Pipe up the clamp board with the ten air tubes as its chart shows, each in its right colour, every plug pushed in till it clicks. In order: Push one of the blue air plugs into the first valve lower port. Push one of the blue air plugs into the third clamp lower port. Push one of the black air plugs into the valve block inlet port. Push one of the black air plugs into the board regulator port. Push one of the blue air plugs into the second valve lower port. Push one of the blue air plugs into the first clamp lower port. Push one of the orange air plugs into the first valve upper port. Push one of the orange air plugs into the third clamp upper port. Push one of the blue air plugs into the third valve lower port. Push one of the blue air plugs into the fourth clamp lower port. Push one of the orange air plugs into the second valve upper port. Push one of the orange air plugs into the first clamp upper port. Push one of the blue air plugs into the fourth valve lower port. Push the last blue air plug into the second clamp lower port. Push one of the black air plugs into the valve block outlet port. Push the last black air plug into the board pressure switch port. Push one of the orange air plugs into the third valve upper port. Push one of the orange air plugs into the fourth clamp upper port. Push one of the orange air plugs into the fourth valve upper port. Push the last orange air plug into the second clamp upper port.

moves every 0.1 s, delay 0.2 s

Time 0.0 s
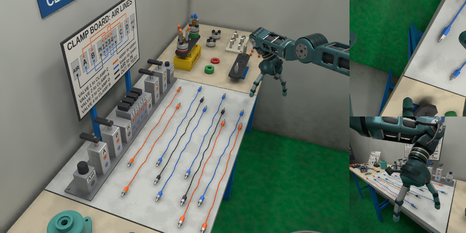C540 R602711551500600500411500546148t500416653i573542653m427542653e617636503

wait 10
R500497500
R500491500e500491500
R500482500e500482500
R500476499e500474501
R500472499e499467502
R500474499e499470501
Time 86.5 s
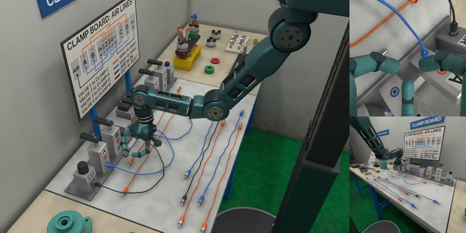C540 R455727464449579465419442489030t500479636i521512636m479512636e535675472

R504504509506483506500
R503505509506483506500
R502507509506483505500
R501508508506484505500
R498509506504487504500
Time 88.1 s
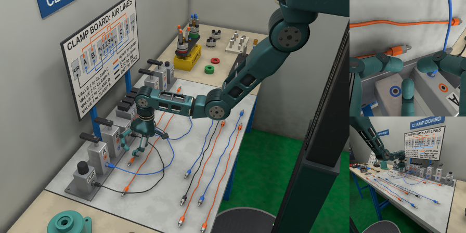C540 R457734472458578453448437442023t500485642i520511636m481511636e537676475

Rt500516487
Rt500515486
Rt500514487
Rt500512488
Rt500511488
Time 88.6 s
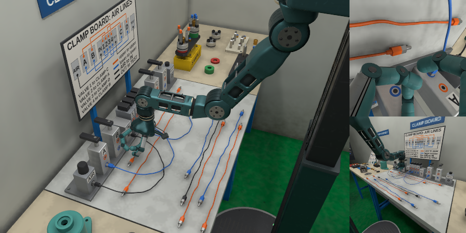C540 R457734472458578453448437442022t500514622i520511636m481511636e537676475

hold
Rt500504495
R501503500
R502517499500501499500t500501500
R503530499500502499500
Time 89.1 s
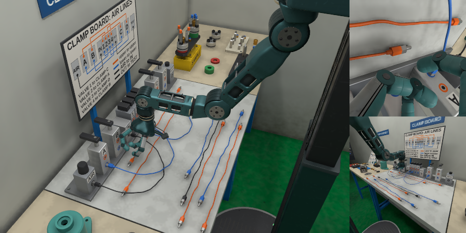C540 R457734472458578453448437442032t500529606i520511636m481511636e537676475

R502529500
R500521501
R498512501
R499506500500500500500
hold
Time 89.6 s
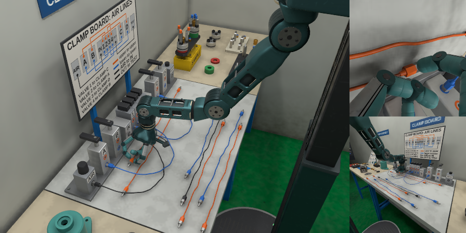C540 R458745471458578454447437443033t500530606i520511636m481511636e536675475

Rt500500499
hold
Rt500500501
Rt500500501i494496502m506496502
hold
Ri489494492m511494492
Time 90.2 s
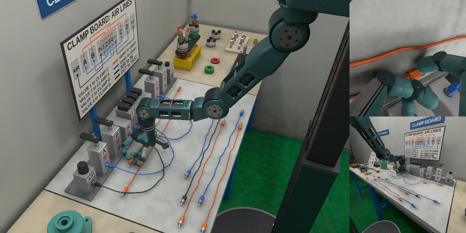C540 R458747471458578454447437443033t500530606i519511636m481511637e536675475

Ri489493491m507496501
Rt500500499i490494492m510495495
Rm511494491
Rm511494490
hold
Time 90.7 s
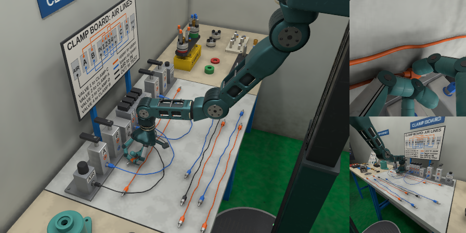C540 R458746472457578454447437443024t500530606i514508636m487508637e536675475

R500501500t500500501m510494492
hold
Rt500499498
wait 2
R500498500
R500492500e500491500
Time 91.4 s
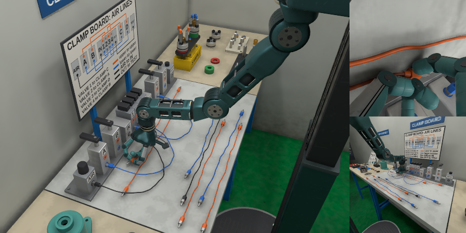C540 R458746471458578454447437443023t500529604i514508636m487507636e536675475

R500483500e500482500
R500477500e500477500
R500476500e500478500
R500480500e499479500
R500488500e499485500
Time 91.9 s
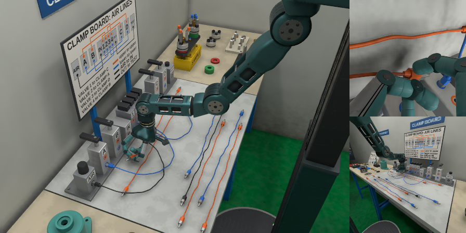C540 R458740472458578454447437443023t500529604i514508636m487507636e536669475

hold
hold
hold
hold
hold
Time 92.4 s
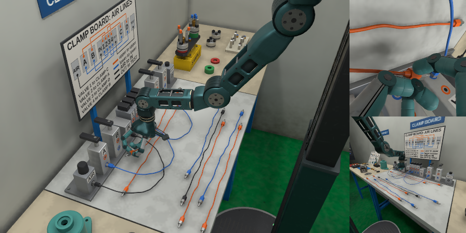C540 R458735471458578454447437443023t500529604i514508636m487507636e536663475

R501498502500503500500
R502496504501507500500
R504494507501513499500
R506492510501516498500
R507492514501518497500
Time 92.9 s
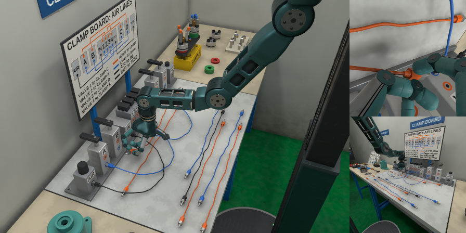C540 R458734473455578458443438446023t500529604i514508636m487507636e537664475

R506491516501518497500
R507491518500518497500
R507491519500518497500
R507491520500518497500
R507491520501518497500
